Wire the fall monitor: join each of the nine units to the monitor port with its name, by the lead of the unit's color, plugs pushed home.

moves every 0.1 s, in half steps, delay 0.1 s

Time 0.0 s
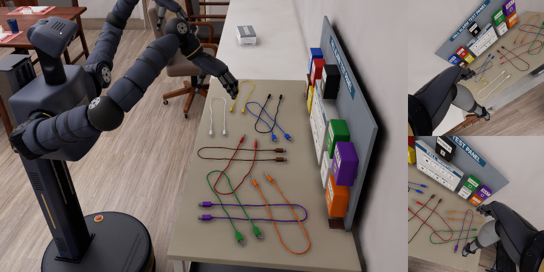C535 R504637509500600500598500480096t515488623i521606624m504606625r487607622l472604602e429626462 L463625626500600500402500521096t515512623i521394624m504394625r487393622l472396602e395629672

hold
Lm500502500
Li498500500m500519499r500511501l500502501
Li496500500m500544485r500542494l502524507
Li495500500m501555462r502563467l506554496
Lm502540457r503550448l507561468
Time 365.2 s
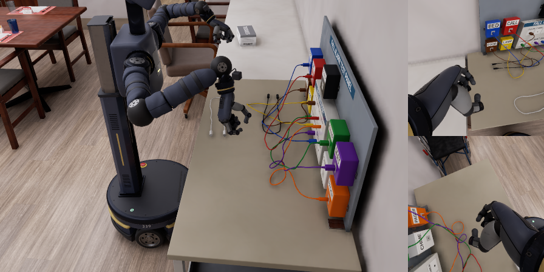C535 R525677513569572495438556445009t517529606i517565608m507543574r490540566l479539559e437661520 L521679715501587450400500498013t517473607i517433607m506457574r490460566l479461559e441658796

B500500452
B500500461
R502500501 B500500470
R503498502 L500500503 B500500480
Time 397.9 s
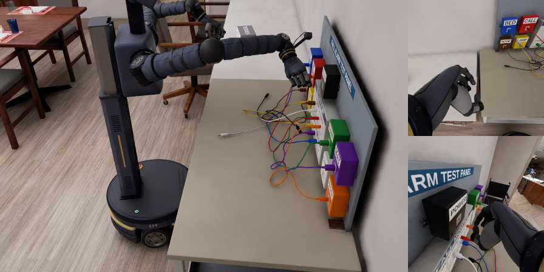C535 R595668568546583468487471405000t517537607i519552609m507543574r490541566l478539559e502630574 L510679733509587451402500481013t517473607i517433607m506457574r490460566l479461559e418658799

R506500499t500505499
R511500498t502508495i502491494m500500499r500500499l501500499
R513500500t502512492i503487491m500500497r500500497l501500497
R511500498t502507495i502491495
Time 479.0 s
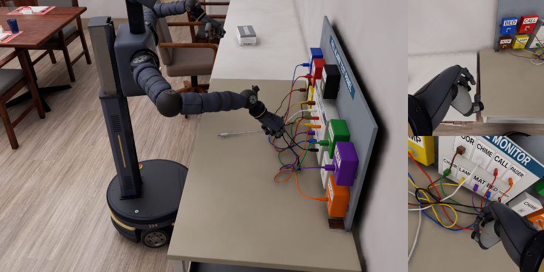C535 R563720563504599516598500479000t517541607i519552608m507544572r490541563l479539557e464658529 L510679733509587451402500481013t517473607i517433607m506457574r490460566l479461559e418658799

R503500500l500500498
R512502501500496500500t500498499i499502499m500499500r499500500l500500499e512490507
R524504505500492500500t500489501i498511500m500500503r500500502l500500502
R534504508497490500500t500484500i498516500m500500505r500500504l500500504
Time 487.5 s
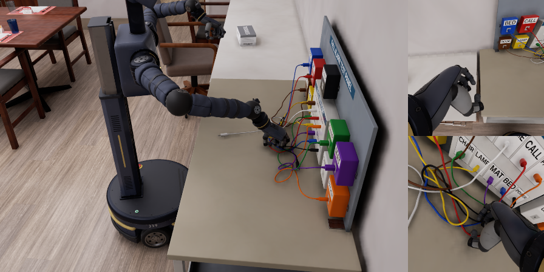C535 R566734564501600505600500490015t518526607i517569608m507544574r490540566l479539559e472659532 L510679733509587451402500481013t517473607i517433607m506457574r490460566l479461559e418658799

hold
Ri500498499
Rt499498500
R499502494
R498504489t500502501i500496500
R498504489t501506498i501494498m500500499r500500499
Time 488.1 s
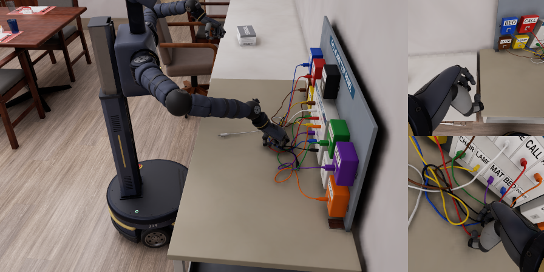C535 R566735564501600505600500490015t517526606i517568607m507544574r490540566l479539559e472659532 L510679733509587451402500481013t517473607i517433607m506457574r490460566l479461559e418658799

R500502490t500502500i500497500m500500501r499500500
R502500494t500502500i500497500r499500500
R505500496t500501501i500496501r500500501
R507500498t500502501
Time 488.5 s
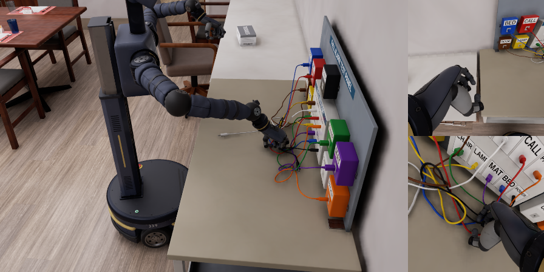C535 R566735562500600505600500490009t518530606i518564607m507544574r490540566l479539559e471659532 L510679733509587451402500481013t517473607i517433607m506457574r490460566l479461559e418658799

R506500499t500503500i501496500
R506500499t500503500i501496500
R506500499t500503500i501495500r500500499
R506502499t500503500i500495500
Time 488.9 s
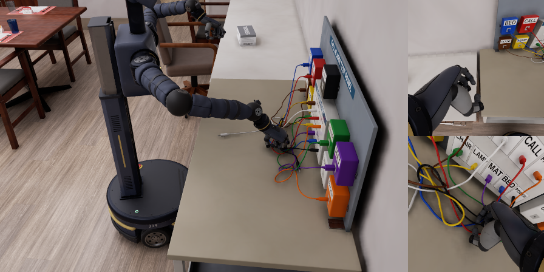C535 R567735562500600505600500490003t518533606i519559608m507544575r490540567l479539559e472659533 L510679733509587451402500481013t517473607i517433607m506457574r490460566l479461559e418658799

R506502499t500503500i500495500e506492505
R506500499i500495500
R506500499t500503500i501495500
Ri501495499
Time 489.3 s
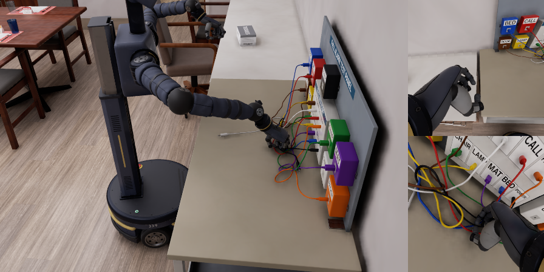C535 R568735562500600505600500490000t518536606i519554608m507544575r490540566l479539559e474658533 L510679733509587451402500481013t517473607i517433607m506457574r490460566l479461559e418658799

Rt500504500i501495499
Rt500505499
Rt499501499i500498499
Rt501515490i503486489m500500498r500500499l500500499
Rt504527479i506476477m500500497r500500497l501500497
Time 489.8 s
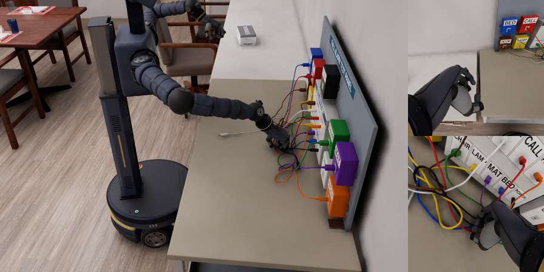C535 R569735562501600505600500490000t518538608i519552609m507544575r490540566l479539559e474658533 L510679733509587451402500481013t517473607i517433607m506457574r490460566l479461559e418658799

Rt506533469i509471468m500500497
Rt505532470i508471469m500500497r500500497l501501497
Rm500500497r500500497
Rt506530471m500500497l500500498
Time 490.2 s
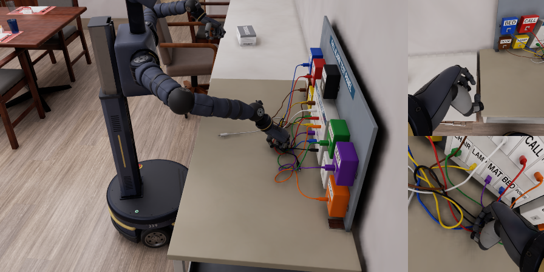C535 R569735562500600505600500490000t518541606i519553608m507544571r490540563l479539556e474658533 L510679733509587451402500481013t517473607i517433607m506457574r490460566l479461559e418658799

Rm500500497r500500497l500500498
R500496500m500500497l500500498
R500490500m500500497r500501497l500501498
R497482500m500500497l500501498
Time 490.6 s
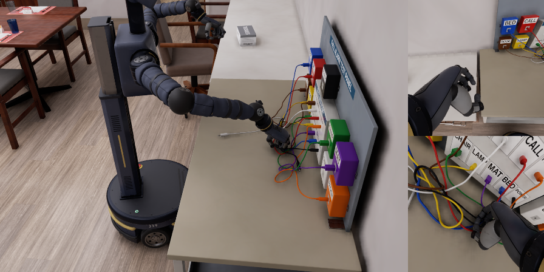C535 R569735562500600505600500490000t518542606i519554608m507544567r490540559l479540553e474658533 L510679733509587451402500481013t517473607i517433607m506457574r490460566l479461559e418658799

R494476501m500500497r500501498
R488472499l500501499
R484466498m500501498r499501499
R478464499
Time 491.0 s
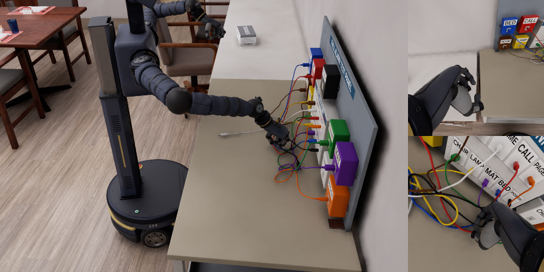C535 R567730562501600505600500490000t518542606i519554608m507544564r490541557l478541551e472657532 L510679733509587451402500481013t517473607i517433607m506457574r490460566l479461559e418658799

R471466498r500501499
R471472498r500502499
R474480498
R483488500
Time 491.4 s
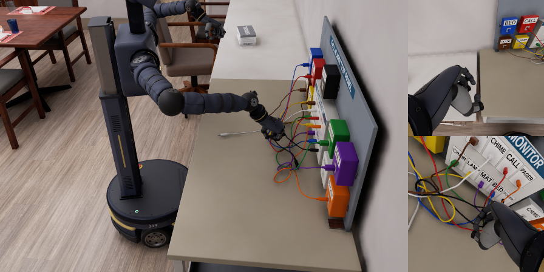C535 R562723561501600505600500490000t518542606i519554608m507545562r490542556l478542551e465657529 L510679733509587451402500481013t517473607i517433607m506457574r490460566l479461559e418658799

R493496500
hold
hold
hold
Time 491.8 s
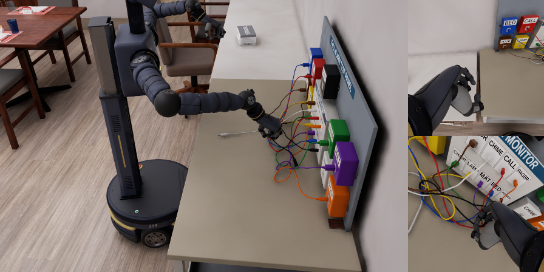C535 R560722561501600505600500490000t518542606i519554608m507545562r490543556l478542551e463657528 L510679733509587451402500481013t517473607i517433607m506457574r490460566l479461559e418658799

R497498500
R490488500500498500500
R482476501
R474468505500496500500
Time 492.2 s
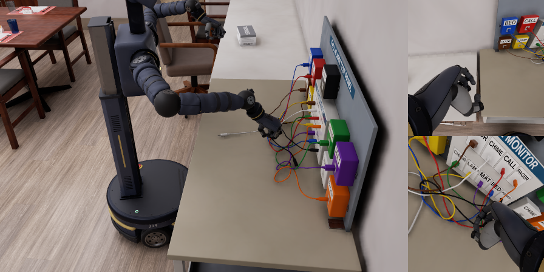C535 R559721561500600505600500491000t518542606i519554608m507545562r490543556l478542551e462657528 L510679733509587451402500481013t517473607i517433607m506457574r490460566l479461559e418658799

R468466506500496500500
R461470506500496500500
R457476508500496500500
R451490509500496500500
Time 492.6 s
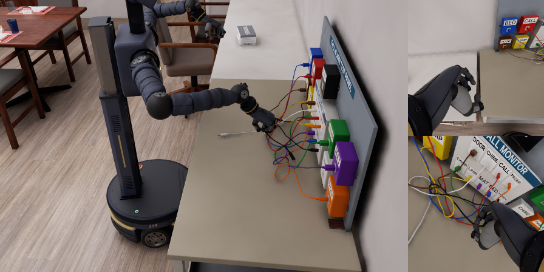C535 R552714562501600505600500494000t518542606i519554608m507545562r490543556l478542551e455658525 L510679733509587451402500481013t517473607i517433607m506457574r490460566l479461559e418658799

R451500509502496501500
R453510510502496501500
R453518510500496500500
R453526510500496500500
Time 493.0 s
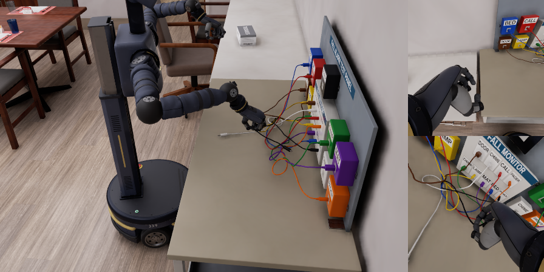C535 R542714564500600505600500496000t518542606i519554608m507545562r490543556l478542551e446661523 L510679733509587451402500481013t517473607i517433607m506457574r490460566l479461559e418658799

R457530508502496501500
R461532506500496500500
R461534506499496502500e466518499
R461536506500494500500
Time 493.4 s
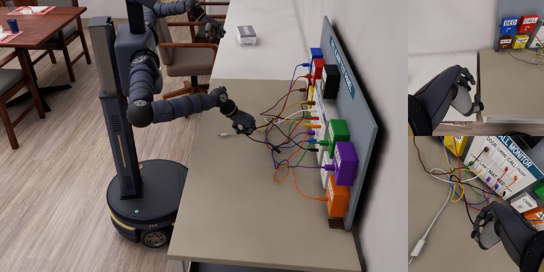C535 R532720566500600505600500499000t518542606i519554608m507545562r490543556l478542551e438664522 L510679733509587451402500481013t517473607i517433607m506457574r490460566l479461559e418658799

R464536505
R465536504502496501500
R468536503
R472532501500496500500
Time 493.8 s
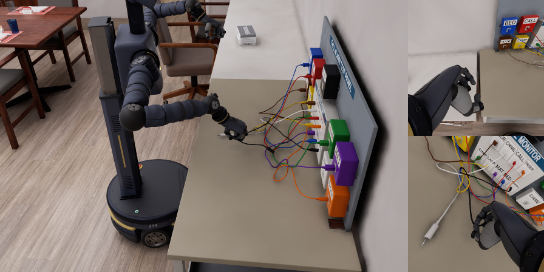C535 R524728567500600506600500503000t518542606i519554608m507545562r490543556l478542551e431667522 L510679733509587451402500481013t517473607i517433607m506457574r490460566l479461559e418659799

R476526502
R486514502
hold
hold
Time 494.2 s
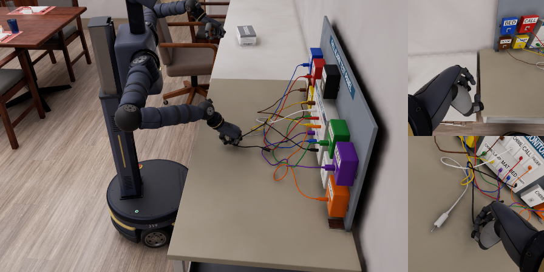C535 R520733567500600506600500505000t518542606i519554608m507545562r490543556l478542551e428667522 L510679733509587451402500481013t517473607i517433607m506457574r490460566l479461559e418659799

hold
hold
hold
R505482496
